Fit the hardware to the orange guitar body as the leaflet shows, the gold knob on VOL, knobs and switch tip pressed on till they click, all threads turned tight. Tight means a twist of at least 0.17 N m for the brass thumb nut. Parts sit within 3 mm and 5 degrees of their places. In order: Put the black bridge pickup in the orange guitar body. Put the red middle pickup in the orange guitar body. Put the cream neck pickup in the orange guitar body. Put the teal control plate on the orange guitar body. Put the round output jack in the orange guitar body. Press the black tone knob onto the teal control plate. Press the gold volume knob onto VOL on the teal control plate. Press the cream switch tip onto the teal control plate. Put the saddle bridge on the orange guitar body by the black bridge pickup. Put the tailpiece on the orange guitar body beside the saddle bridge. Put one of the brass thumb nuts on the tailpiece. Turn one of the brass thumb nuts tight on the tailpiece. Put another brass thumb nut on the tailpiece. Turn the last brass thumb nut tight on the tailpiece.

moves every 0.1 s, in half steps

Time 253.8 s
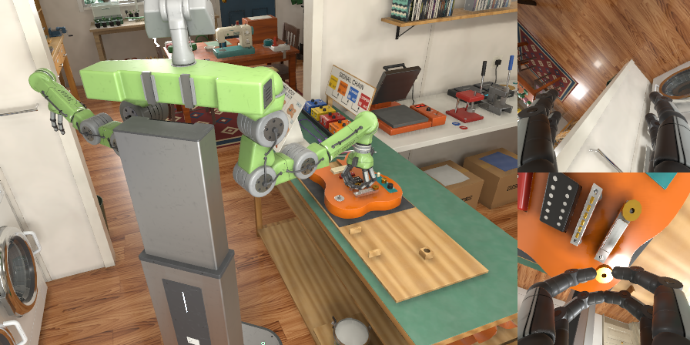C532 R583711562491599489577500436019t518484631i518518631m482506631r482494631e526659526 L287664650495584554453546425126t518574647i518426647m482426647r482574647e347647578

R502502503500494500500
hold
hold
hold
hold
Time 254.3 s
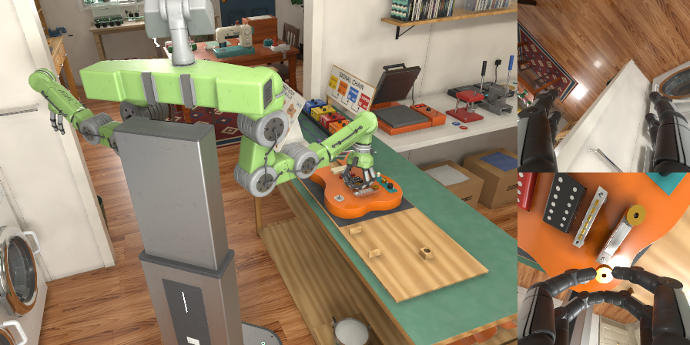C532 R584712563491599488579499438019t518484631i518518631m482506631r482494631e526659527 L286664650495584554453546425126t518574647i518426647m482426647r482574647e347647578

hold
Ri499478486
Ri499478486
Ri499478486
Ri498478486
Ri498478486
Rt501515490i498478486
Ri498478486
Ri498478486
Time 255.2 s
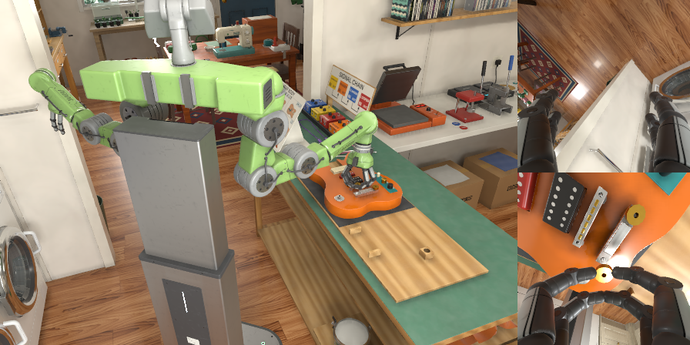C532 R584712563491599488578499438018t519484631i518518631m482506631r482494631e526659527 L286664650495584554453546425126t518574647i518426647m482426647r482574647e347647578

Ri498478486
Ri498478486
Ri498478486
Ri498478486
Ri498478486
R501504497i498478486
R501510497i498478486
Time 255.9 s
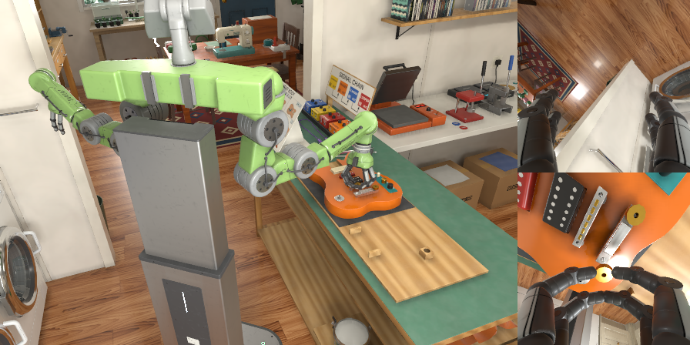C532 R584712563491599488578499438018t519484631i518518631m482506631r482494631e526659527 L286664650495584554453546425126t518574647i518426647m482426647r482574647e347647578

R501512497i499478486
R502510499i499478486
R501512497i499478486
R501512497i499478486
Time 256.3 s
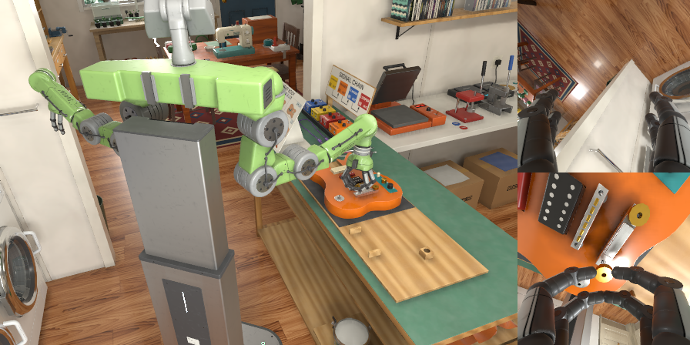C532 R583715563491599488578499438018t519484631i518518631m482506631r482494631e526661527 L287664650495584554453546425126t518574647i518426647m482426647r482574647e347647578

R501510497i499478486
R501510497i499478486
R501512497i499478486
R502512499i499478486e500502500
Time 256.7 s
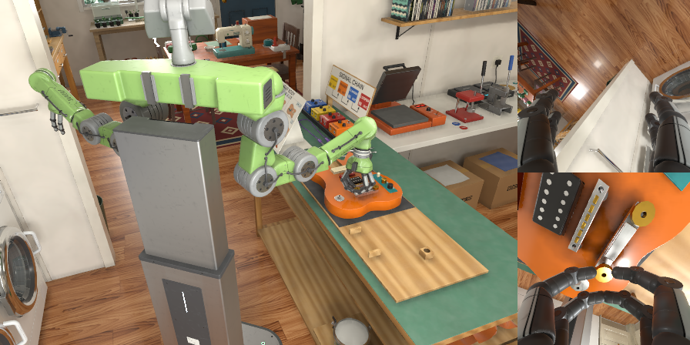C532 R583717563491599488578500438018t519484631i518518631m482506631r482494631e526663527 L286664650495584554453546425126t518574647i518426647m482426647r482574647e347647578

R502510499i499478486e500498500
R501510497i499478486e499500498
Ri499478486e499502498
Ri499477487
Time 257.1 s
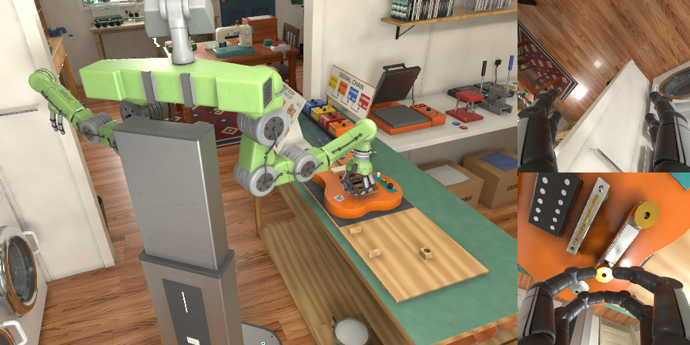C532 R583719563491599488578499438018t519484631i518518631m482506631r482494631e526662527 L286664650495584554453546425126t518574647i518426647m482426647r482574647e347646578

Ri499478487
hold
R501502497501502502500i499477486
R499502498501512502500
R497502499500528500500
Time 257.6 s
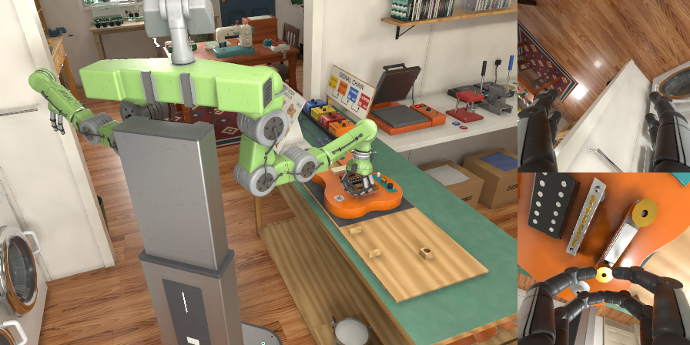C532 R583719564490599489574500433018t519484631i518518631m482506631r482494631e526663527 L286664650495584554453546425126t518574647i518426647m482426647r482574647e347646578

R497502502500552500500
R496502505500572500500
R496502509500592500500
R497502511500604500500
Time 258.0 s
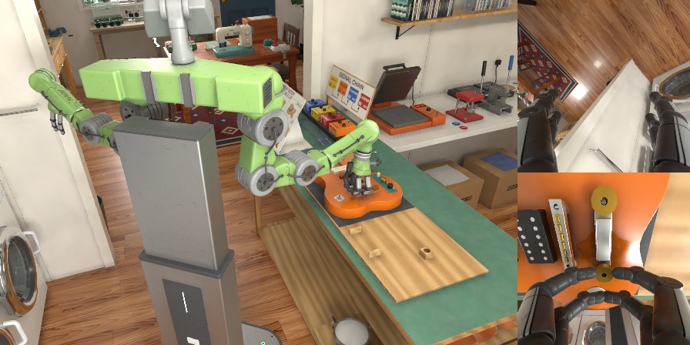C532 R582719565487599496525500403018t519484631i518518631m482506631r482494631e527666526 L286664650495584554453546425126t518574647i518426647m482426647r482574647e347646578

R500502512502610499500
R503500512502610499500
R506500510501612502500
R508500509501612502500
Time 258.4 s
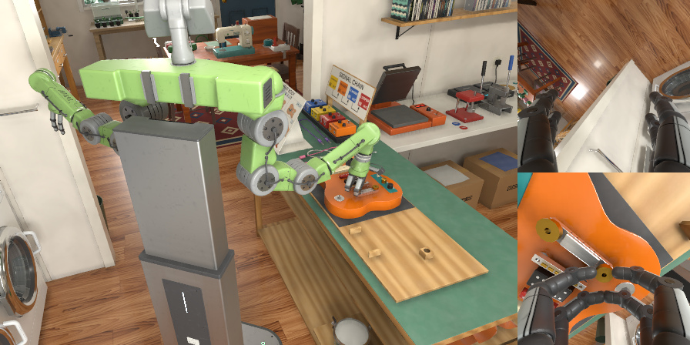C532 R583719568488599508445500417018t519484631i518518631m482506631r482494631e526673525 L287664650495584554453546425126t518574647i518426647m482426647r482574647e347646578

R510502508500610500500
R511502507500610500500
R514500503502610499500
R515502502502610499500
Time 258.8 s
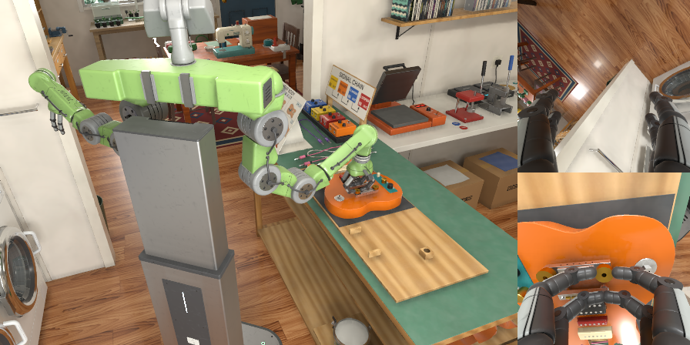C532 R586719570498599514401501484018t519484631i518518631m482506631r482494631e525681523 L286664650495584554453546425126t518574647i518426647m482426647r482574647e347646578

R516502500500610500500
R514502496500610500500
R515502494500610500500
R514502492501610502500
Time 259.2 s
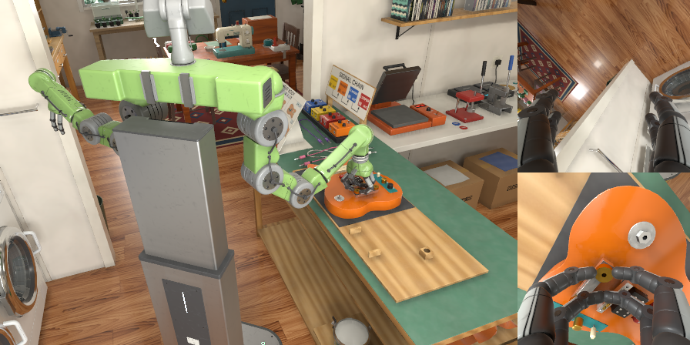C532 R589719569509599511422500562018t519484631i518518631m482506631r482494631e523686523 L286664650495584554453546425126t518574647i518426647m482426647r482574647e347646578

R510502489500610500500
R509502488500610500500
R506502487500610500500
R503502486500610500500
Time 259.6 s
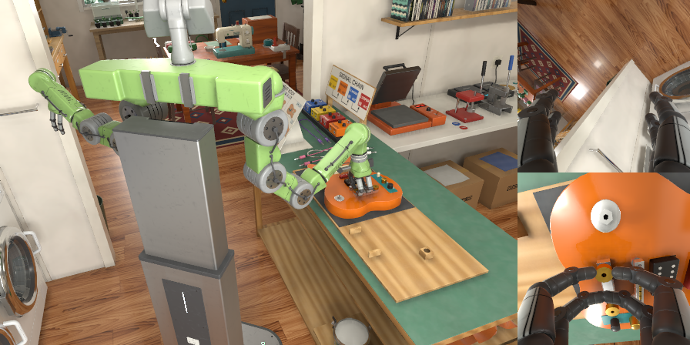C532 R590719566514599501493500600018t519484631i518518631m482506631r482494631e523688525 L286664650495584554453546425126t518574647i518426647m482426647r482574647e347646578

R501502486500612500500
R499502487500612500500
R496502486500610500500
R494502490500610500500
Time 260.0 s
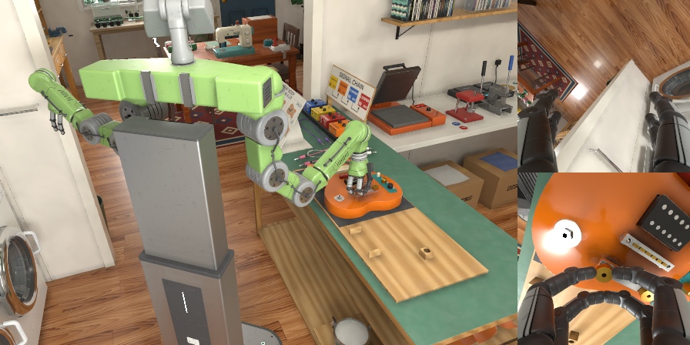C532 R589719563510599491569500572018t519484631i518518631m482506631r482494631e525687527 L286664650495584554453546425126t518574647i518426647m482426647r482574647e347647578

R492502491500610500500
R490502492500608500500
R491502493498592501500
R493502497498570501500
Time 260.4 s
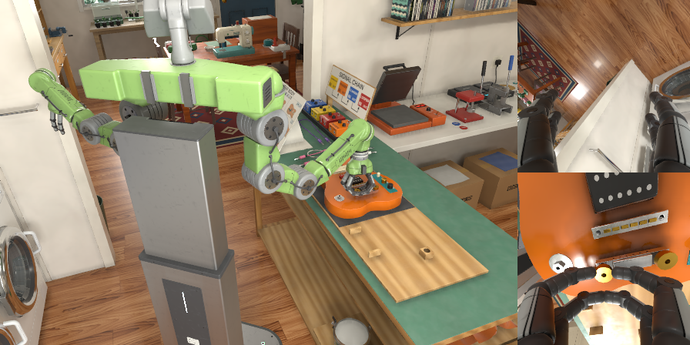C532 R586719562501599486600500507018t519484631i518518631m482506631r482494631e526681528 L286664650495584554453546425126t518574647i518426647m482426647r482574647e347647578

R496502498500540500500
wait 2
R501502497500500500500
hold
Rt499512493i500482490m500484489r500516489
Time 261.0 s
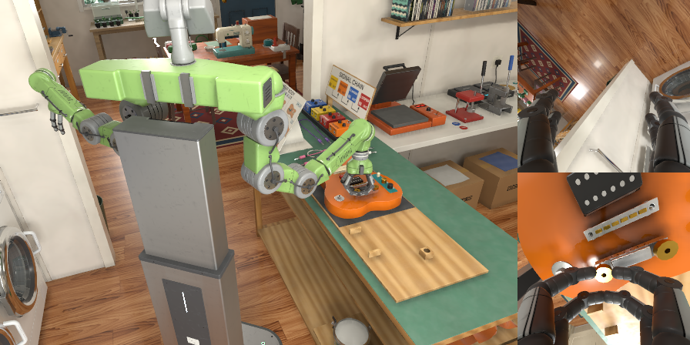C532 R586719562500599486600500495018t519484631i518518631m482506631r482494631e526679528 L286664650495584554453546425126t518574647i518426647m482426647r482574647e347646578

Rt500504498i500493497m500494497r500506497
Rt500499500i500500501m500501500r500499500
Rt500499500i500501500
Rt500498500i500502500m500502500r500498500
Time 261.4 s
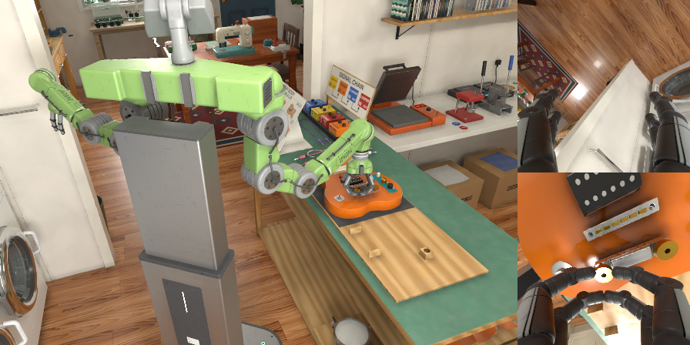C532 R586719562500599486600500495020t519482631i518519631m482507631r482493631e526679528 L286664650495584554453546425126t518574647i518426647m482426647r482574647e347646578

Rt500497500i500503500m500502500r500498500
Rt500494500i500506500m500507500r500493500
Rt500491501i500510500m500516500r500484500
Rt500495500i500507499
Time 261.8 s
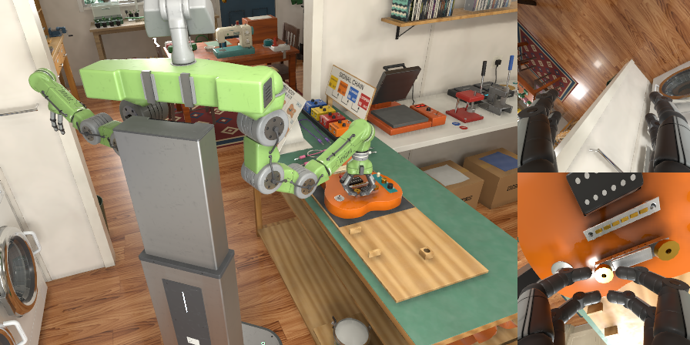C532 R586719562499599486600500495030t519478631i518523631m482511631r482488631e526680528 L287664650495584554453546425126t518574647i518426647m482426647r482574647e347646578

Rt500500499i500502499
Ri500498500
Ri500496500
R502498496500498500500m500501499
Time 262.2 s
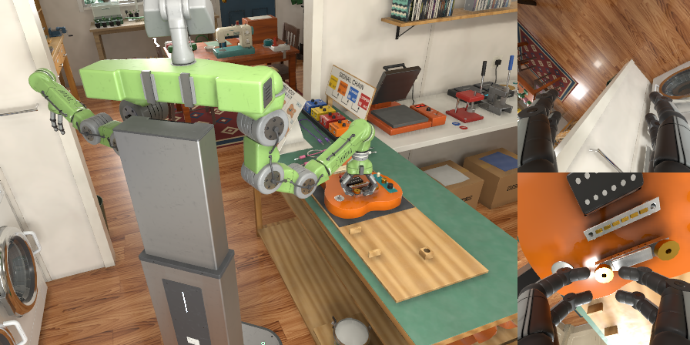C532 R586719562499599486600500495035t519476631i518527631m482524631r482476631e526679528 L286664650495584554453546425126t518574647i518426647m482426647r482574647e347646578

R504496495500486500500
R507492496500472500500
R510492497500450500500
R511494498501428502500
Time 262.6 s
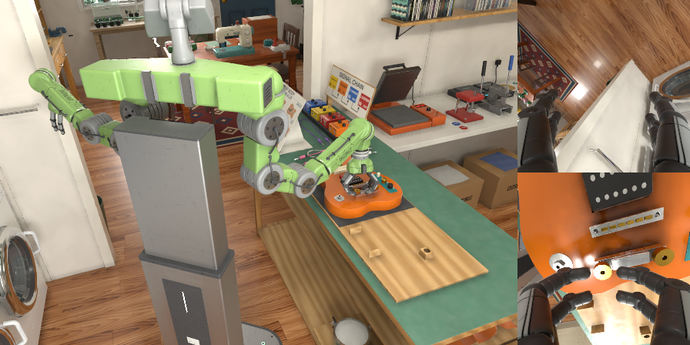C532 R587718562503599486599500517032t519476630i518524631m482524630r482476631e526679527 L287664650495584554453546425126t518574647i518426647m482426647r482574647e347646578

R513498502501408502500
R515498502500394500500
R513500506500388500500
R511500510500386500500
